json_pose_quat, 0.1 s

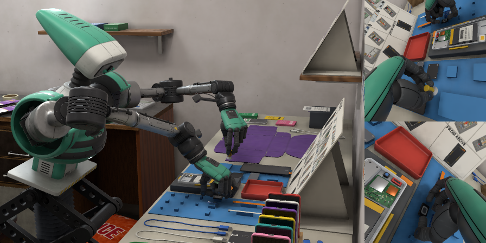R 584 -99 7, 0 0 -100, 100 0 0, 18, tips 17 24 106, 17 70 108, 6 43 74, -10 40 66, -21 39 60. L 561 164 74, 0 0 -100, -57 82 0, 4, tips 15 -36 125, 25 -55 126, 6 -56 125, -10 -43 58, -21 -41 52. Base. Camera 907 -1483 614, -29 92 -25, 96 29 -2
{"right": {"position": [0.584, -0.099, 0.007], "rotation": [0.000, -0.707, -0.707, -0.001], "gripper": 0.018, "thumb": [0.017, 0.024, 0.106], "index": [0.017, 0.070, 0.108], "middle": [0.006, 0.043, 0.074], "ring": [-0.010, 0.040, 0.066], "little": [-0.021, 0.039, 0.060]}, "left": {"position": [0.561, 0.164, 0.074], "rotation": [0.001, 0.299, -0.954, 0.001], "gripper": 0.004, "thumb": [0.015, -0.036, 0.125], "index": [0.025, -0.055, 0.126], "middle": [0.006, -0.056, 0.125], "ring": [-0.010, -0.043, 0.058], "little": [-0.021, -0.041, 0.052]}, "base": [0.000, 0.000, 0.000]}

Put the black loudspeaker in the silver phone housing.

{"right": {"position": [0.583, -0.098, 0.006], "index": [0.017, 0.069, 0.108], "middle": [0.006, 0.043, 0.075]}, "left": {"gripper": 0.000, "thumb": [0.015, -0.045, 0.123], "index": [0.023, -0.050, 0.124], "middle": [0.006, -0.051, 0.123]}}
